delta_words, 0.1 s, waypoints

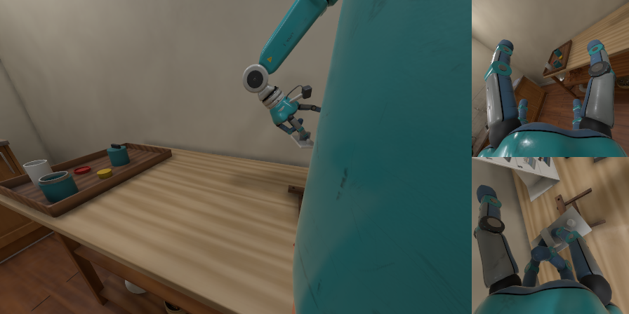R 205 124 467, 70 71 -4, -71 71 4, 59, tips 0 -89 114, 11 0 125, 0 -17 79, -11 0 125. L -391 -27 -235, -11 7 99, 99 -5 11, 126, tips 0 73 123, 73 0 123, 0 -73 123, -73 0 123. Base. Head -60 23. Camera 362, 0 40 92, 100 0 0

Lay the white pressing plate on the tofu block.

R left 1 away 1 tipaway 0 close 1t500501500i488500494m500500501r512500494 L left 1 away 1 B498500498 E501500
